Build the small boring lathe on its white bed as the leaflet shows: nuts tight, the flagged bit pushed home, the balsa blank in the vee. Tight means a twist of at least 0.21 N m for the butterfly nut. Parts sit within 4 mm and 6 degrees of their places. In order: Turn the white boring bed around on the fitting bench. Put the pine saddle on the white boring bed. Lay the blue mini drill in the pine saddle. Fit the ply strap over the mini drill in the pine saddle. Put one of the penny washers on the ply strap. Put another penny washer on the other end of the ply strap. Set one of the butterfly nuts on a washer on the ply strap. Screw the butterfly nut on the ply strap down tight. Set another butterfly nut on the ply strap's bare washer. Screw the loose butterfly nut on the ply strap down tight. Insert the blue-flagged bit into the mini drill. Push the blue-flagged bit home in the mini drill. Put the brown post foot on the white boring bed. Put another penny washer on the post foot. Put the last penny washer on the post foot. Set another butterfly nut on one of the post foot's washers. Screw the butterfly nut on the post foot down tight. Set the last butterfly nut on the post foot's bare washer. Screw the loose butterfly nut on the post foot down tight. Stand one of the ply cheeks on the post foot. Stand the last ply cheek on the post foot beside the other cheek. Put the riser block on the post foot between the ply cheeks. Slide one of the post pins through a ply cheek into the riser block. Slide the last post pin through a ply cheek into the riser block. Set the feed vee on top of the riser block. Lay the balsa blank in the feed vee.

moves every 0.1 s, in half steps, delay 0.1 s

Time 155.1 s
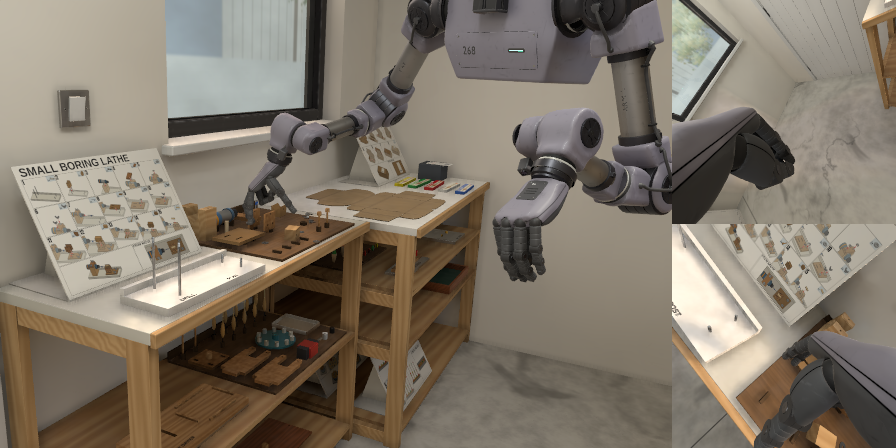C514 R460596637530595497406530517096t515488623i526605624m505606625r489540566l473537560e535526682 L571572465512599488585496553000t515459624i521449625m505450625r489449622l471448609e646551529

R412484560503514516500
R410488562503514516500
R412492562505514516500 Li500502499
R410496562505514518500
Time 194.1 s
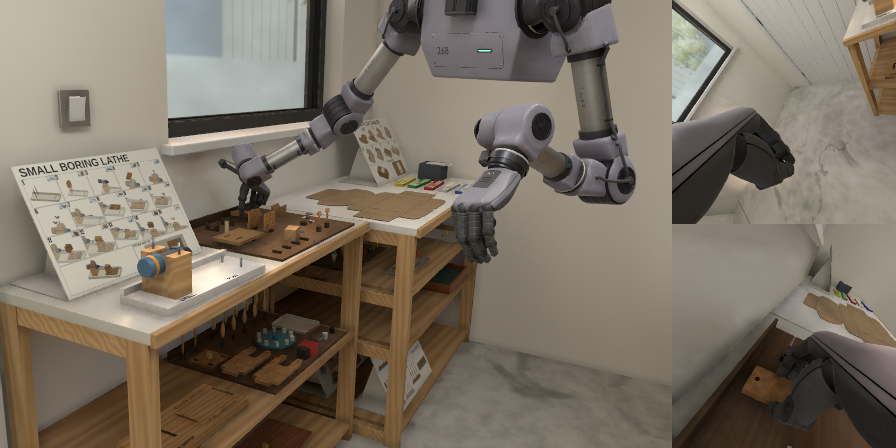C514 R433615725477597510542501591035t515522624i523571625m505571625r488542556l472540551e507534682 L560572485512599488585496552000t515459624i521449625m505450625r489449622l471448609e636551549

R488446435472456476500
R488466405470452476500
R485478395471452478500
R485484395473452480500
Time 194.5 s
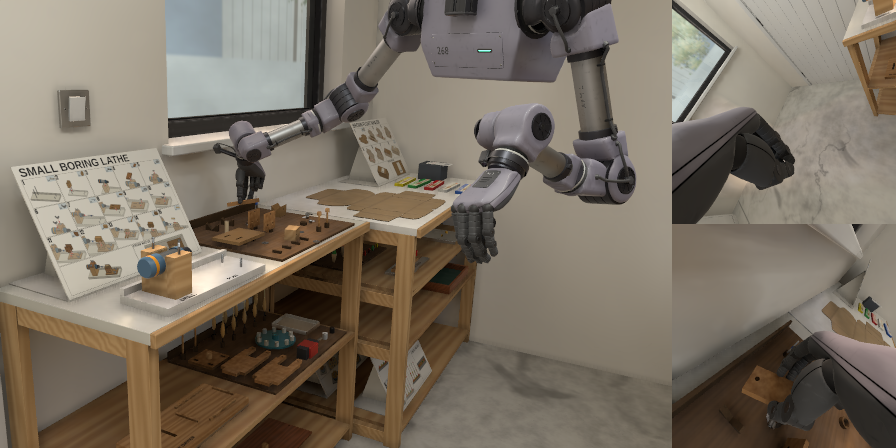C514 R432604712492599489516512598035t515522624i523571625m505571625r488543556l472540550e510526694 L560572485512599488585496552000t515459624i521449625m505450625r489449622l471448609e636551549

R485486393473452484500
R485488393473452486500
R485488393475450488500
R485486391475448490500
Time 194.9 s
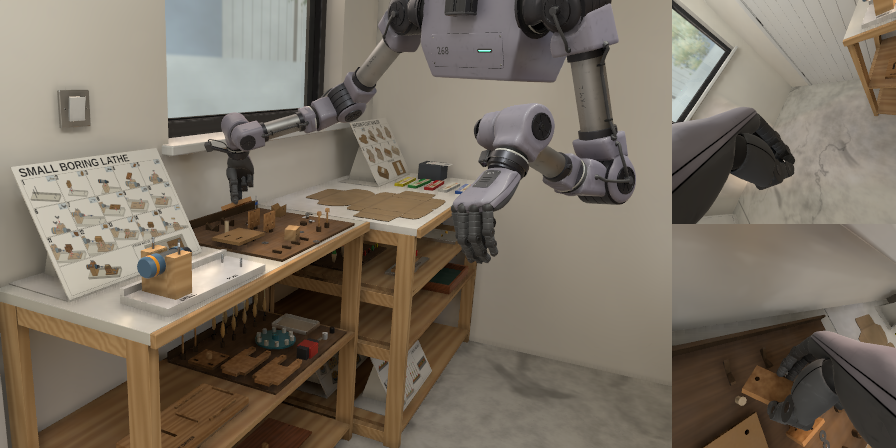C514 R430601690512595471485530594035t515522624i523571625m505571625r488543556l472540550e508527692 L560572485512599488585496552000t515459624i521449625m505450625r489449622l471448609e635551549

R485488393476450494500
R485488395478450495500
R485486391478448495500
R487486389478448497500
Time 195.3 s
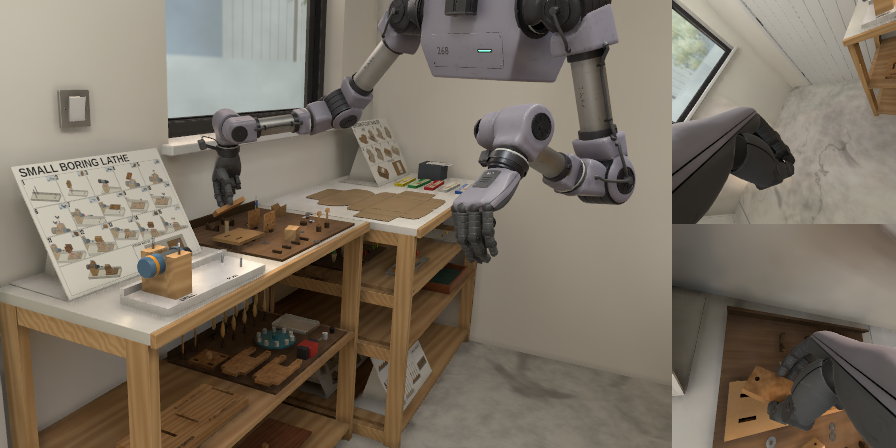C514 R427598667529588464455546576035t515522624i523571625m505571625r488543556l472540550e505531684 L560573485512599488585496552000t515459624i521449625m505450625r489449622l471448609e635551549

R487486393478448501500
R487488393478448503500
R487486391478448505500
R489486390480448507500
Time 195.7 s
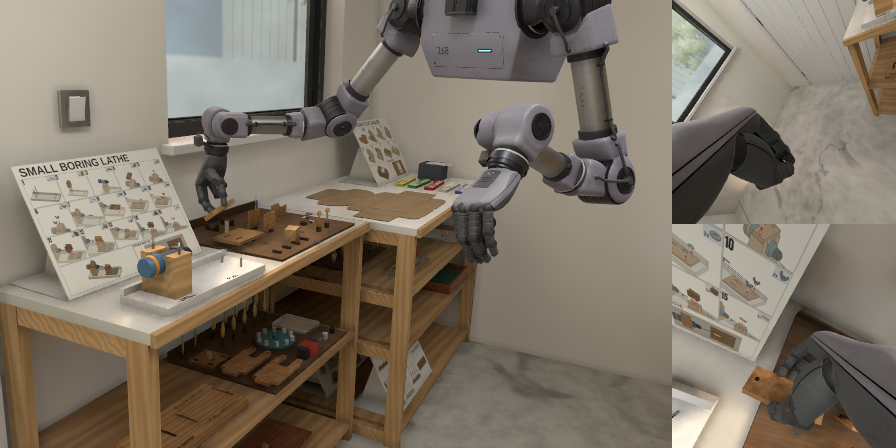C514 R425595643544583465431556545035t515522624i523571625m505571625r488543556l472540550e501536671 L560573485512599488585496552000t515459624i521449625m505450625r489449622l471448609e635551549

R489486390481446509500
R489486388481446511500
R489486390481446513500
R489486390481446517500
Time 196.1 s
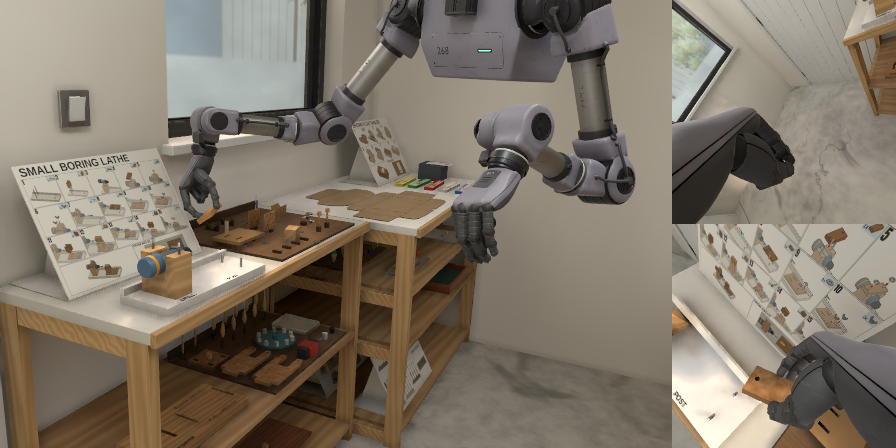C514 R423592623551581471418556512035t515522624i523571625m505571625r488543556l472540550e498539656 L560572485512599488585496552000t515459624i521449625m505450625r489449622l471448609e635551549

R489484386481446519500
R491484388481448521500
R491484390481448523500
R493484390482448525500
